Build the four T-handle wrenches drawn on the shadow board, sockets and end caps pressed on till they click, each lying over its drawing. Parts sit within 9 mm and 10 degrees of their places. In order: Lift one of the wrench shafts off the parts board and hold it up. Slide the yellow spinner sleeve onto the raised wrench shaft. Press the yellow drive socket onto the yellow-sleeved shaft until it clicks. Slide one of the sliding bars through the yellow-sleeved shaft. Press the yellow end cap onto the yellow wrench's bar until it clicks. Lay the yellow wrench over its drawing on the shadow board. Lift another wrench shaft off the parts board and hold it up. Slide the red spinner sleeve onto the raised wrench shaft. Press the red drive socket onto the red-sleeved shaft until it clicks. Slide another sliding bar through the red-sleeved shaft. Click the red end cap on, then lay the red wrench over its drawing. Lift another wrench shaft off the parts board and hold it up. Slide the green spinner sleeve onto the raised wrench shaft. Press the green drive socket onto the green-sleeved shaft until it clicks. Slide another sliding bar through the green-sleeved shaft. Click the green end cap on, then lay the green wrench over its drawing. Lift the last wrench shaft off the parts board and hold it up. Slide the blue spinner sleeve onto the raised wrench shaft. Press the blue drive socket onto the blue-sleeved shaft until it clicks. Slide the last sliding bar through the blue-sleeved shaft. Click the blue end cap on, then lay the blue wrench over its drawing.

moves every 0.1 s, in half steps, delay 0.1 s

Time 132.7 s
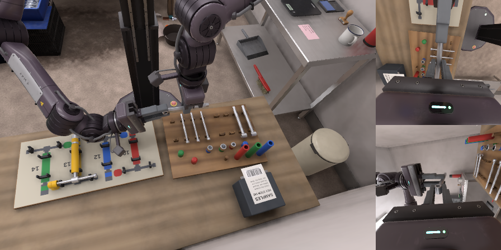C561 R502626329595479523520598505017e389605368 L514629332500600500476500597021e571532370

hold
L505488503
L517470506e509478513
L543462502e519460525
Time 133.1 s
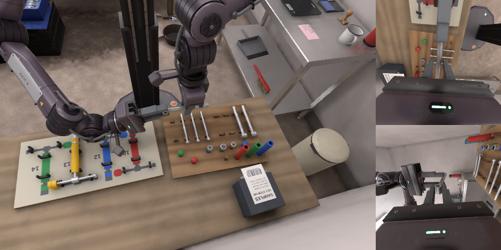C561 R502626329595479524520598505017e388605368 L515629332500600500476500597023e571532370

L575470496e530466536
L600480487500500500512e541484543
L615488483e544496546
L622492480e541498545
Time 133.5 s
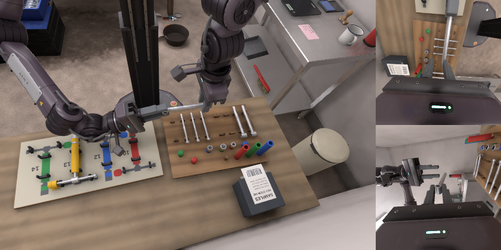C561 R502626329595479524520598505017e389605368 L530622330500600500476500597023e579525378

L622492480e532500539
L610504479e521506524
L593526473
L563556468
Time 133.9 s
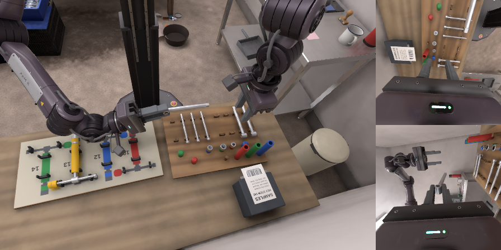C561 R502626329595479523520598505017e389605368 L556622325500600500476500597035e587525388

L534582461
L515590463e478560456
L505578470e478560462
L503558480e480544471
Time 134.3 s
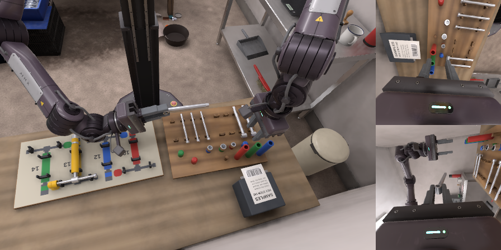C561 R502626329595479523520598505017e389605368 L567638317500600500476500597035e584534382

L499536487e481528477
R499498504 L499520496e485514484
hold
hold
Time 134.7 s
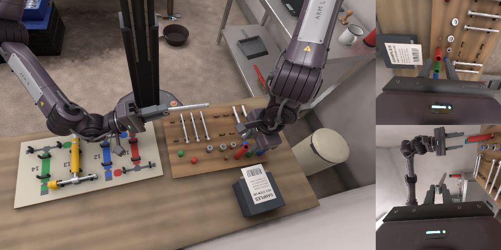C561 R502626329595479524520598505017e388605368 L567647314500600500476500597035e581541377

L498498501
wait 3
L495496503
hold
hold
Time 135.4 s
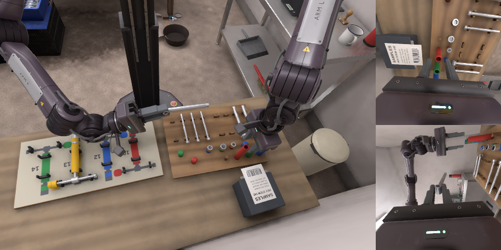C561 R502626329595479523520598505017e389605368 L567648314501600500476500597035e581541377

hold
L500518502
L500534502500498500500
L499538504
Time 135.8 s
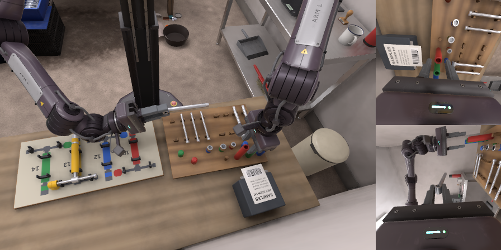C561 R502626329595479524520598505017e389605368 L567649313500600500476500597035e581541377

L500534502
L501524502500500500500
L500514502500500500465
L497508503
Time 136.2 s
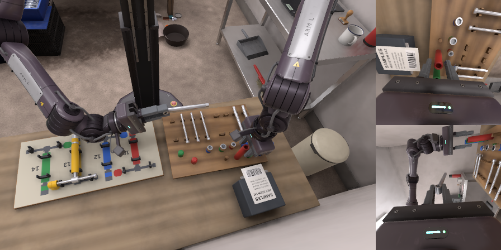C561 R502626329595479523520598505017e389605368 L567657313500600500475500597035e580546375

L499506504
L500502502
hold
hold
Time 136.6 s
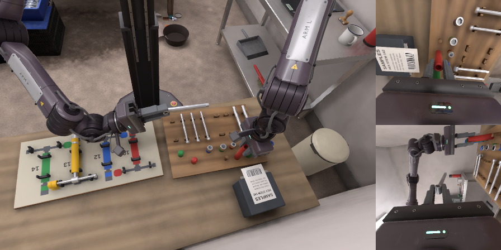C561 R502626329595479524520598505017e389605368 L567658314500600500475500597022e579547375

hold
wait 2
L500474502
L499450504500500502500
L496440507498500508500
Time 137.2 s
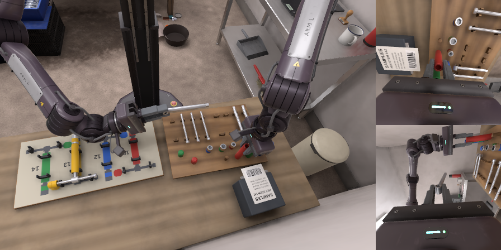C561 R502626329595479523520598505017e389605368 L567655313500600500475500597021e580546375

L495444513496500516500
L490460524492500533500
L485474535488500549500e554504573
L484478541486500558500
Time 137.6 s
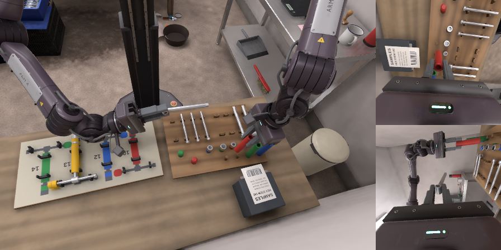C561 R502626329595479524520598505017e389605368 L565645317482598496475500597021e588542384

L481476543484500564500
L481474545483500568500
L481470543483500568500
L483468543484500566500
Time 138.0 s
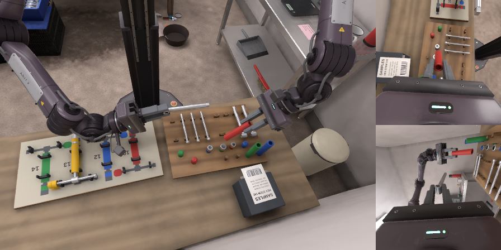C561 R502626329595479523520598505017e389605368 L561639326438577485476500597021e598546404

L483468545484500564500
L485468546484500564500
L489468545482500564500
L492470541486498558500
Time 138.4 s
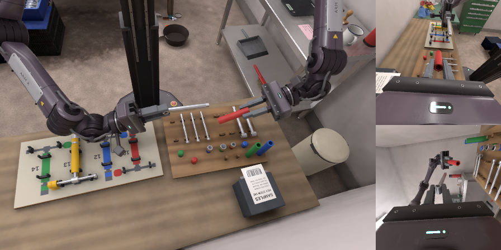C561 R502626329595479523520598505017e389605368 L558632335410537478476500597021e601555416

L491474535488500549500
L484480525491500535500
L476486513494500523500
L472492504497500512500
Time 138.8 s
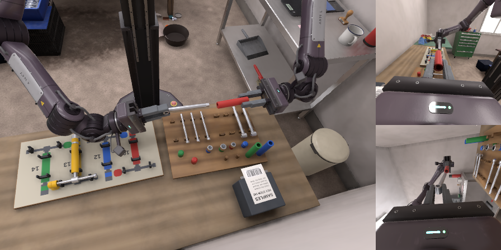C561 R502626329595479523520598505017e389605368 L556627342403504476476500597021e600565422

L474496498
L482498498
hold
hold
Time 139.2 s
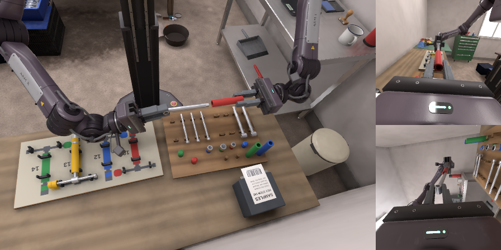C561 R502626329595479523520598505017e389605368 L552627341403501476476500597021e600567423

hold
L488504499500500502500
L478508497
L470506495500500502500
L464500495
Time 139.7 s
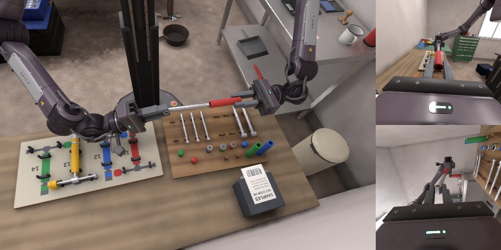C561 R502626329595479524520598505017e389605368 L550628341403500476476500597021e599569422

L450498492
L435496486
L426496484
L422496483
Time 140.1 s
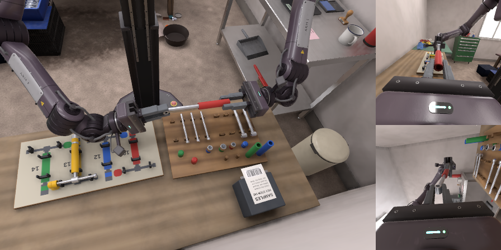C561 R502626329595479524520598505017e389605368 L540628338403499476476500597021e598571421

L430498485e491514477
L443498488e493508480
L461498492
L474498498
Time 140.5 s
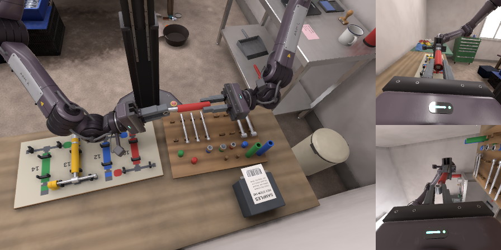C561 R502626329595479523520598505017e389605368 L525628335403499476476500597021e596574418

L486498499
hold
hold
hold
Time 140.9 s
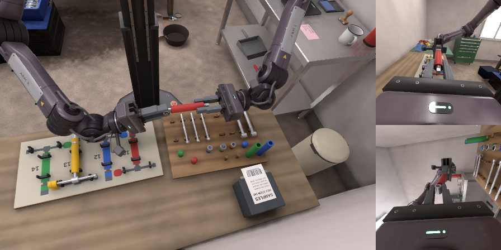C561 R502626329595479523520598505017e389605368 L522628334403499476476500597021e596575417

L500500502500500500512
hold
L497498503
hold
hold
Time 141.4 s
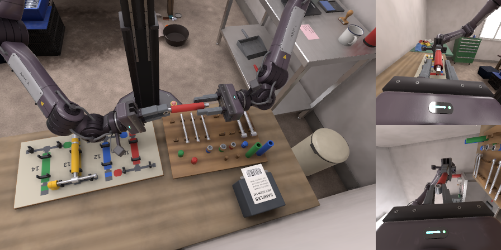C561 R502626329595479523520598505017e389605368 L522628334403499476476499597033e596575417

hold
L509500504
L531500510
L549502512501500494500
L557508510503500486500
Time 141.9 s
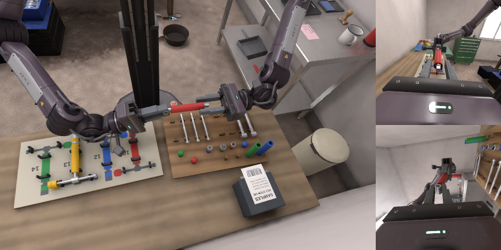C561 R502626329595479524520598505017e389605368 L525628335403499476476499597033e596574418

L553520501505500472500
L540534489511500455500
L533542481514500444500
L531546481515500438500
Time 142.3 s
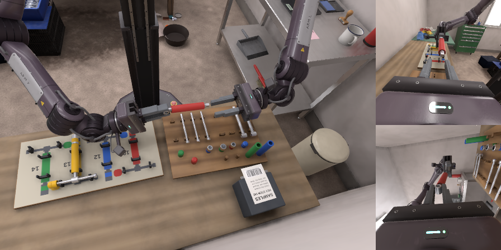C561 R502626329595479523520598505017e389605368 L537633334405520476476499597033e599566417

L533546481516500436500
L537544482515500438500
L537542482515502438500
L539540483516502436500
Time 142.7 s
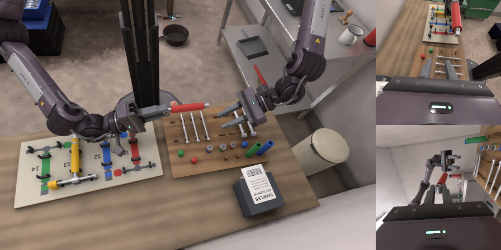C561 R502626329595479524520598505017e389605368 L545643330425564481475500597033e599558411

L541540483516500436500e477476433
L542538481515498438500
L540534481515500440500
L536530486513500446500
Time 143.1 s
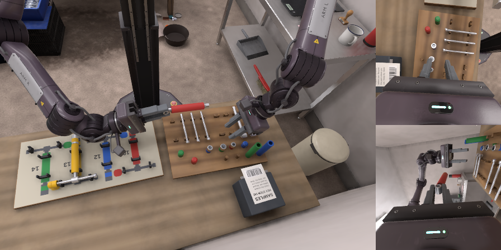C561 R502626329595479523520598505017e389605368 L553652326458590490476500597033e595554397

L530526489509500455500
L520526493506500466500
L511524497505500481500
L504524501
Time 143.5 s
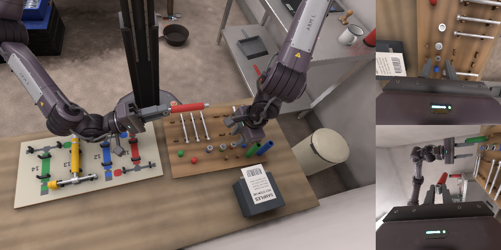C561 R502626329595479523520598505017e389605368 L561658323494600498476500597033e587553384

L500518502500500498500
L499510504
hold
hold
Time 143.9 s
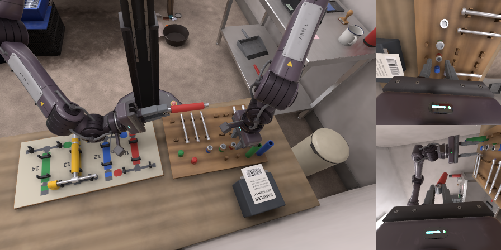C561 R502626329595479523520598505017e389605368 L562663322500600500476500597033e585555382

hold
L498500501500512500497
L498504501500526500500
L499508504498532500500
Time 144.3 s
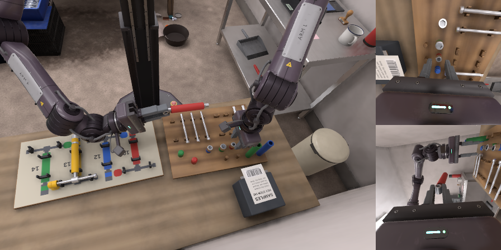C561 R502626329595479523520598505017e389605368 L562664322500600500479500598033e585555382

L499512504498530500500e492496490
L499520504500520500500
L498526501500510500500
L499524504500504500500
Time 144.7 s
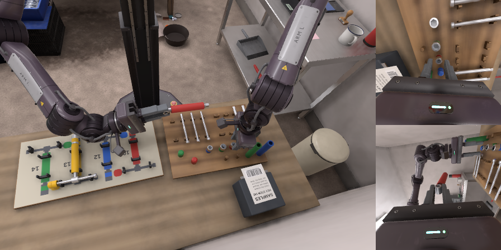C561 R502626329595479524520598505017e389605368 L562668323500600500501500600030e584555380

L500516502500500500470
L500510502
L499506504
hold
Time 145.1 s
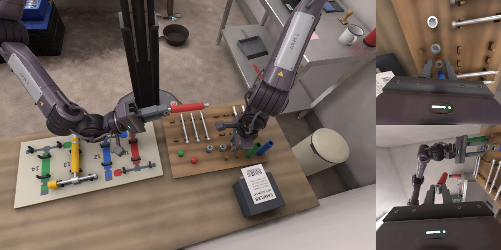C561 R502626329595479523520598505017e389605368 L562671323500600500502500600030e582557379

hold
hold
hold
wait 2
L498474501500500502500
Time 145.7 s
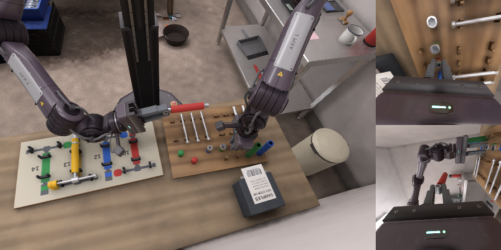C561 R502626329595479523520598505017e389605368 L562672323500600500502500600015e582558380

L495452503498500508500
L489446512496498524500
L481450518495494544500
L478452521494492560500
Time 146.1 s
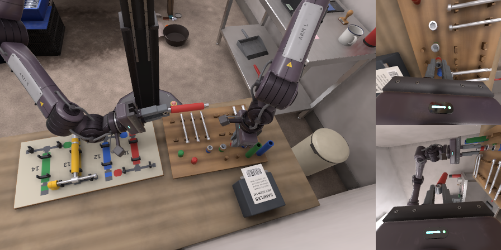C561 R502626329595479524520598505017e389605368 L561664323492600499501501600015e587554384

L476450523494492568500
L473446524493492570500
L474444522491490570500
L476442523491490570500
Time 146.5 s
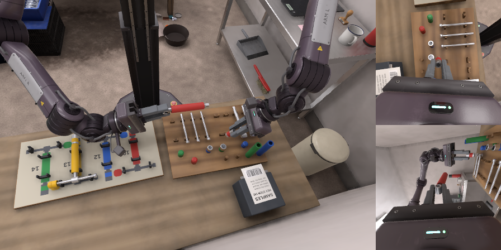C561 R502626329595479524520598505017e389605368 L556653328447584492493505600015e596555400

L478440523493492572500
L478438523493492572500
L480440524492490568500
L484444523493492562500
